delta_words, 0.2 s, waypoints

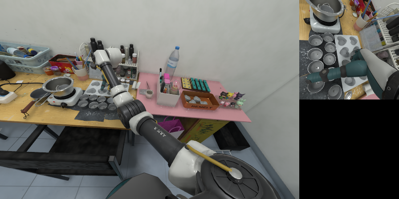R -205 449 519, 17 96 -21, -73 26 63, 96, tips 95 -23 82, 20 42 63, 4 136 116, -12 104 122, -21 37 55. Base. Head -38 36. Camera 543, 10 72 69, 99 -13 0

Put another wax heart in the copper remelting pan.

R right 101 up 73 away 53 tipaway 2 cw 26 close 1t500500501i500499501m503502499r499496501l500500500 B500500500
